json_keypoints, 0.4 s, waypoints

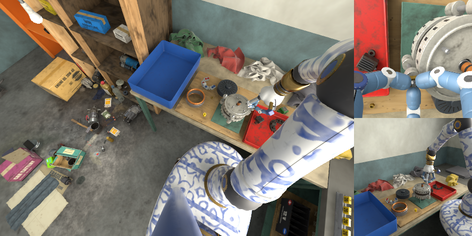R 439 4 138, -4 15 -99, 44 89 12, 7, tips 0 -11 131, 10 6 133, -10 6 132. Base. Camera -8 179 711, 35 19 -91, 48 -88 0
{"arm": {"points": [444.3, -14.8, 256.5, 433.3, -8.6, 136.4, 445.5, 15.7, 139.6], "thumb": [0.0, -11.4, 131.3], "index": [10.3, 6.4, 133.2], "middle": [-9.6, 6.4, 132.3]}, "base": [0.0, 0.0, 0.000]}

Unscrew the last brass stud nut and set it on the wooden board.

{"arm": {"points": [444.4, -13.8, 254.6, 444.4, -4.9, 134.5, 434.4, 12.1, 137.4], "thumb": [0.0, -5.5, 127.3], "index": [1.3, -1.7, 125.1], "middle": [-0.5, 2.4, 126.5]}, "base": [-0.1, 0.2, 0.000]}
